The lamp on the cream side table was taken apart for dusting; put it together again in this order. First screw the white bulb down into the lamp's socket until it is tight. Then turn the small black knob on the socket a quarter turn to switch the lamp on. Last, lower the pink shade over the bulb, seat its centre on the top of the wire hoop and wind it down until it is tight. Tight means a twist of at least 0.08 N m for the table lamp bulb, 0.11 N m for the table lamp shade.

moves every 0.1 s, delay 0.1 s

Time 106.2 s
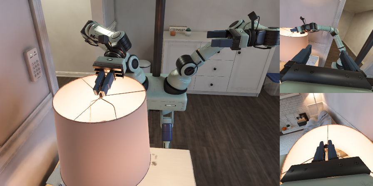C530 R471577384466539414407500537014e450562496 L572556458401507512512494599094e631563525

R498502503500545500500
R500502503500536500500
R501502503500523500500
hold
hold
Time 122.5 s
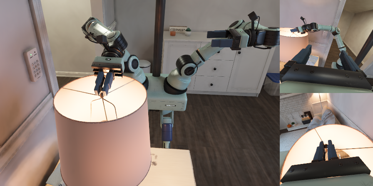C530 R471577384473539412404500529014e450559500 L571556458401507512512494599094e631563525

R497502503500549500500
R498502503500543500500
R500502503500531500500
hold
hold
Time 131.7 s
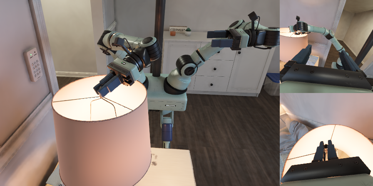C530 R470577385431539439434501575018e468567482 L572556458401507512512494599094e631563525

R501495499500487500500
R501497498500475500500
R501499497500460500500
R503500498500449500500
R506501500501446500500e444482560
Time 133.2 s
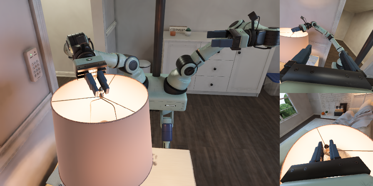C530 R474577385552540424417500444022e428589493 L571556458401507512512494599094e631563525

hold
hold
hold
R499500498500510500488
R498501498500521500500
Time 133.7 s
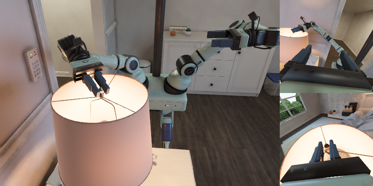C530 R474577385557539428422500438022e428590493 L572556458401507512512494599094e631563525

R498501498500531500500
R498502499500536500500
R498503499500538500500
R498504499500538500500e549425528
R496503500500539500500
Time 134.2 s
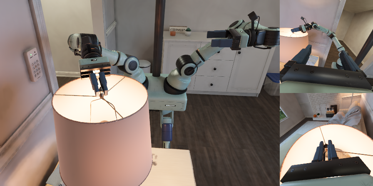C530 R473577384523539411403500475014e435567505 L571556458401507512512494599094e631563525

R494504501501543500500
R491503500501550499500
R492503500500553499500
R494502501499554499500
R496502502499550500500
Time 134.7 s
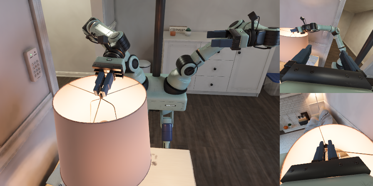C530 R471577384468539414406500534014e453560497 L572556458401507512512494599094e631563525

R498502503500544500500
R500502504500533500500
hold
hold
R501502501501503500500
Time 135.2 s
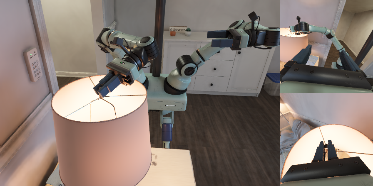C530 R470577385432538438433501574014e468566483 L572556458401507512512494599094e631563525

hold
hold
R501501501501500500510
R501499501501499500509
R501497500501497500500
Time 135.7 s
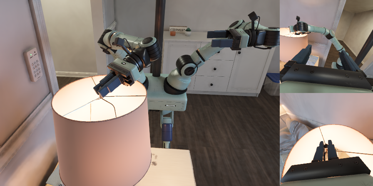C530 R470578385431539439434500575024e469567482 L572556458401507512512494599094e631563525

R501496499500487500500
R502498497500475500500
R502499497500460500500e445478546
R504500498500449500500
R506500500501447500500
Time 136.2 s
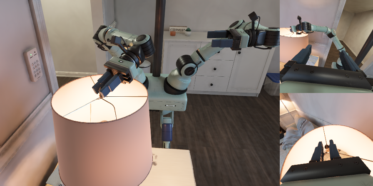C530 R470577384450539423416500555022e455561494 L572556458401507512512494599094e631563525

R508501502501449500500
R509500502500453500500e463500536
R508499501499456499500e457520517
R506497500499458499500e447547496
R502495500498459499500e445569480
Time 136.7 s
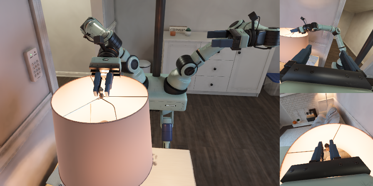C530 R473578384501541409400499499022e443559507 L572556458401507512512494599094e631563525

R501496501498459499500
R500498502498458499500
R501501503499463499500
R501502502499474499500
R501503501499485499500
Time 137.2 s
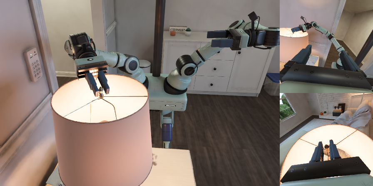C530 R474577385551540423416500445022e428588494 L571556458401507512512494599094e631563525

hold
hold
hold
hold
R499500499500510500488
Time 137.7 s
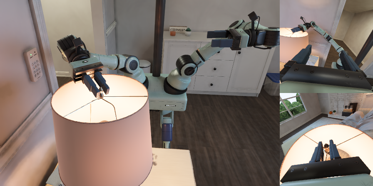C530 R474577385558539428422500438022e428590492 L572556458401507512512494599094e631563525

R499501499500521500500
R498501499500531500500
R498502499500536500500
R498503499500538500500
R498503500501538500500
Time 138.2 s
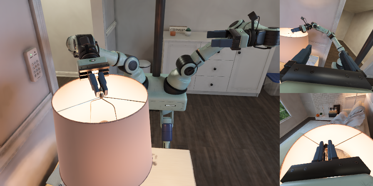C530 R473578384532539414406500465014e428579501 L571556458401507512512494599094e631563525

R496503501501538500500e549446513
R494504501501542500500e544469494
R492503500500548500500
R493502500500553499500
R494502501499554499500
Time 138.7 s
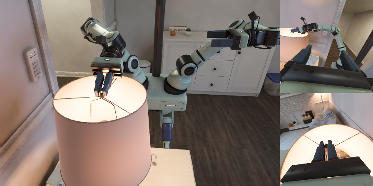C530 R471578384482539410402499519014e445559505 L571556459401507512512494599094e631563525

R496502503499551500500
R497502503500545501500
R499502504500535501500
hold
R501502503501511500500
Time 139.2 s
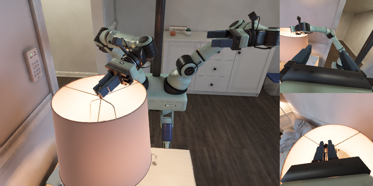C530 R470578385433538437432500573014e467566483 L572556458401507512512494599094e631563525

hold
hold
hold
hold
R501499500501499500509
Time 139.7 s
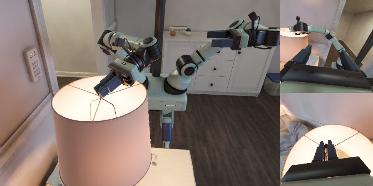C530 R470578385430538439434500575013e468567482 L572556458401507512512494599094e631563525

R501497500501496500500
R502496499500486500500
R502497498500475499500
R502499497500460499500
R504500498501449499500e440477559
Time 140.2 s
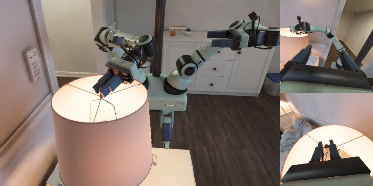C530 R470577384445539426420500560022e460563489 L572556458401507512512494599094e631563525

R506501500501446500500e445482560
R508501502500448500500
R509500502500451500500
R508498501499454500500e455523516
R506496500498456499500e446551495
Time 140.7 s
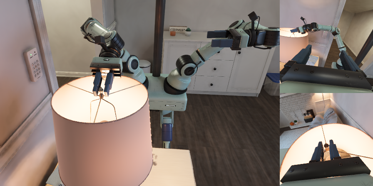C530 R473578384502541409400499498022e442560506 L572556458401507512512494599094e631563525

R502495500498458499500e446572478
R500496501498459498500e458581467
R500498502498458499500
R501502503499464499500
R502503502499475499500
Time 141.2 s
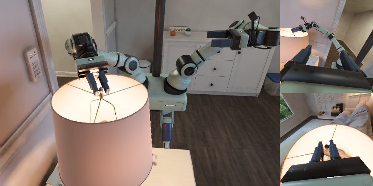C530 R474577385549540422415500447022e428586496 L572556458401507512512494599094e631563525

hold
hold
hold
hold
hold
R499500499500510500488
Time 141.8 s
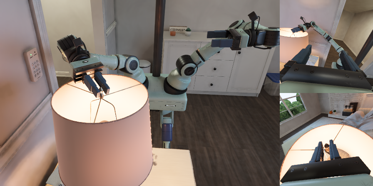C530 R474578385558539428422500437022e429590492 L571556458401507512512494599094e631563525

R499500498500520500500
R498501498500531500500
R498502498500536500500
R498503499500538500500
R498503499500538500500
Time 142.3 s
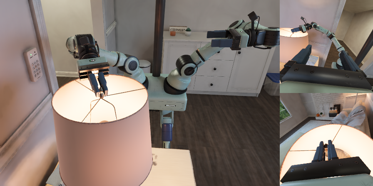C530 R473578384532539414406500465014e428579500 L571556458401507512512494599094e631563525

R497503500500539500500
R495504500501543500500e545467494
R492503500501549499500e543489472
R492503500500553499500
R494502500499555499500
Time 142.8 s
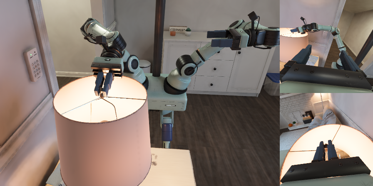C530 R471578384476539411404500527014e448560501 L571556458401507512512494599094e631563525

R496502502499551500500
R498502503500545500500
R500502504500534501500
R501502503501522500500
hold
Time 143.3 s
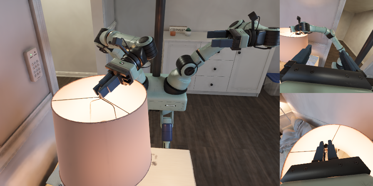C530 R470578385432538437432501573014e467567482 L572556458401507512512494599094e631563525

R501502501501504500500
hold
hold
R502499500501499500510
R502497500501496500509
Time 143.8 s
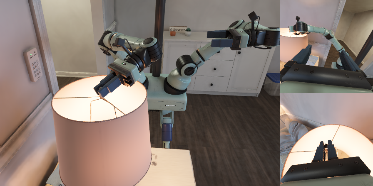C530 R470578385430538440435500576024e469568481 L572556458401507512512494599094e631563525

R501496499500487500500
R501497498500475500500
R501499497500459499500
R504500498501448499500e437477559
R506501500501445500500
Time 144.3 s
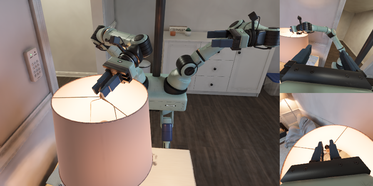C530 R470577384455539420413500549022e455562493 L572556458401507512512494599094e631563525

R509501502500448500500
R509500502500451500500
R509498501499454499500e454524516
R506496500498456499500e446552494
R502495500498457499500e447574477
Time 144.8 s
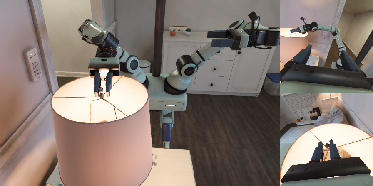C530 R474578384513541410401500486023e438564505 L572556458401507512512494599094e631563525

R500496501498458499500
R500499502498457499500
R501502503499464499500
R502503502499476499500
hold
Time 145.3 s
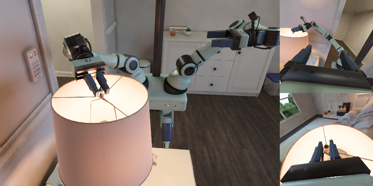C530 R474577385555539426420501441022e428589493 L571556458401507512512494599094e631563525

R502501501499495500500
hold
hold
hold
R499500499500502500488
R498500499500510500500
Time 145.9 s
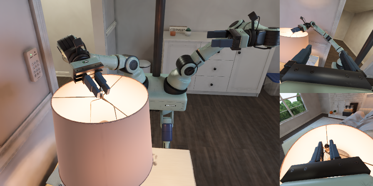C530 R474578385558539428422500437022e429591492 L572556458401507512512494599094e631563525

R497501499500520500500
R497501499500530500500
R497502499500536500500
R498503499500538500500
R498504499500539500500e549424529
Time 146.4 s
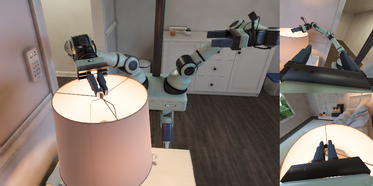C530 R473578384533539414406500465014e430574503 L571556458401507512512494599094e631563525

R496504500501539500500e553439516
R494504500501543500500e550462497
R491504500501549499500e545487475
R492503500500554499500e546505455
R494502501499555499500
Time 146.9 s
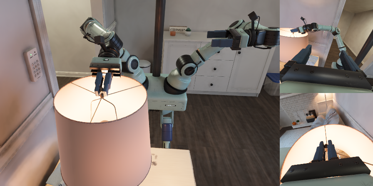C530 R471578384482539410402499519014e449559501 L572556459401507512512494599094e631563525

R496502503500552500500
R497502503500545500500
R499502504500534500500
R501502504500521500500
hold
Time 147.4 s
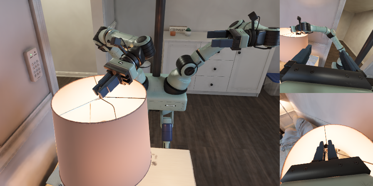C530 R470578385434538436430501572014e467566483 L572556458401507512512494599094e631563525

R501502501501504500500
hold
hold
hold
R501500500501499500510
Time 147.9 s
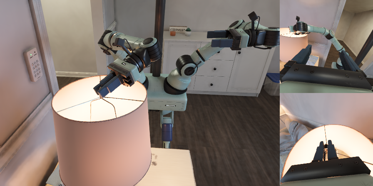C530 R470578385430538440435501576013e469567482 L572556458401507512512494599094e631563525

R501498500501497500509
R502497499501487500500
R502497498500475500500
R502498497500460500500
R504500498500449499500
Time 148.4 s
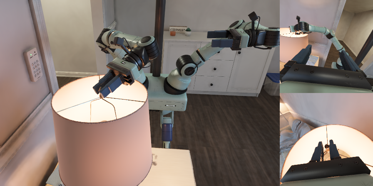C530 R470577385436539433428500569022e465565485 L572556458401507512512494599094e631563525

R506501500501446500500e445479560
R508501502501449500500e455488551
R509500502500452500500
R508499501500455499500e458518519
R506497501499457499500e448545499
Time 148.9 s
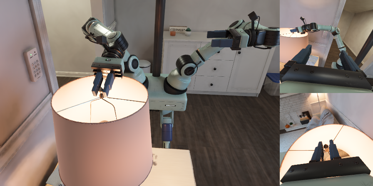C530 R472578384495541409400499506022e443559506 L572556458401507512512494599094e631563525

R504495501498458499500e445568481
R501496501498458499500
R500497501498458499500
R500502502499462499500
R502503502499472499500
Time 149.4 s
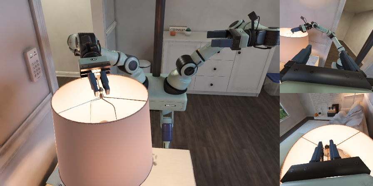C530 R474577384543540419412500453022e428585496 L571556458401507512512494599094e631563525

R502503502
hold
hold
hold
hold
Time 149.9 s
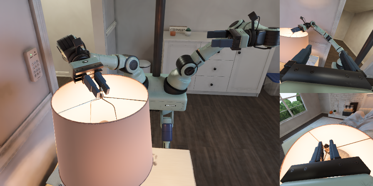C530 R474578385558539429422500437022e429590492 L572556458401507512512494599094e631563525

R500500500500500500484
hold
R500501501
hold
R500501500500503500500
R499501500500509500500
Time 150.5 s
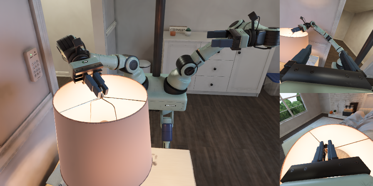C530 R474578385558539428422500437013e429590492 L572556458401507512512494599094e631563525

R498502499500517500500
R498502499500525500500
R498503499500531500500
R498504499500535500500
R498505500501536501500
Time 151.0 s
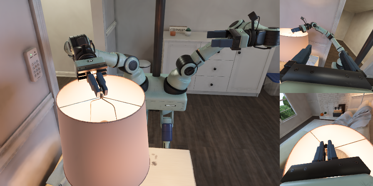C530 R473578384536539415408500461013e429575503 L571556458401507512512494599094e631563525

R497506500501537501500e549439519
R495506500501539500500e546459503
R493506500501542500500
R493505500501545499500
R494505500501545499500
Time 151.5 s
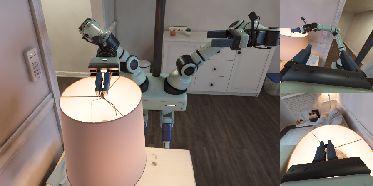C530 R472578384489538408401500511012e446559504 L572556459401507512512494599094e631563525

R496505501500545499500
R496504502500543500500
R497504502501540500500
R498504503501535500500
R499504503501530500500
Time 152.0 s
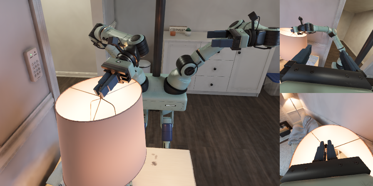C530 R470578385442538428422500563011e463565486 L572556458401507512512494599094e631563525

R499504503501522500500
R500504502
hold
hold
hold
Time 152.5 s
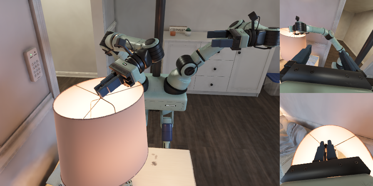C530 R470578385427538443438501579011e471568480 L572556458401507512512494599094e631563525

hold
R500500500500500500500
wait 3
R500500500500500500514
hold
hold
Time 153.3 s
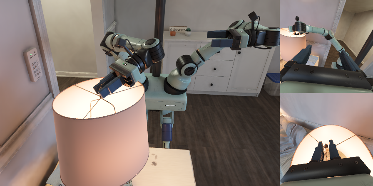C530 R470578385427538443439501579025e471568480 L572556458401507512512494599094e631563525

hold
hold
R501502500
R501503501501501499500
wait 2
R500502500
hold
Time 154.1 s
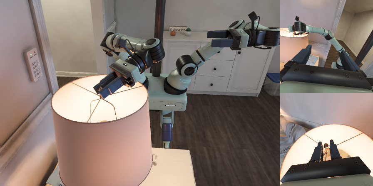C530 R470578386427539444439500579025e472569480 L572556458401507512512494599094e631563525

hold
R503499502500500500536
R507495505
R515488512
R523478518
R533469526
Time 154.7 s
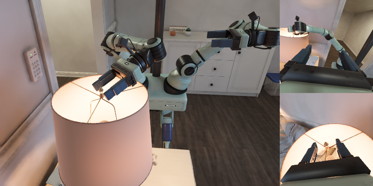C530 R471577387427539444439500580061e472568480 L571556458401507512512494599094e631563525

R540462532
R544457535
R544456536
R537462530
R528471523
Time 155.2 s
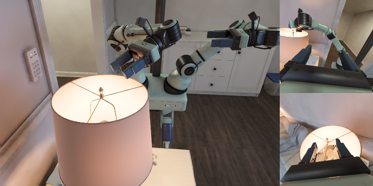C530 R486563398427539444439501579061e481562484 L572556458401507512512494599094e631563525

R517483514
hold
hold
hold
hold
